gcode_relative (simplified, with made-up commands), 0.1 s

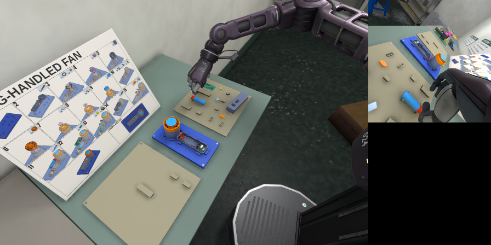R 562 -171 60, 14 -2 -99, 16 99 0, 14, tips 14 21 91, 14 58 91, 6 36 63, -8 34 55, -18 32 50. Base. Camera 380 333 561, 27 -55 -79, -91 -42 -2

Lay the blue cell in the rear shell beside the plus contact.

G91 G1 X-0.2 Y-0.1 Z-11.5 A0.0 B0.0 C0.0 S13.8
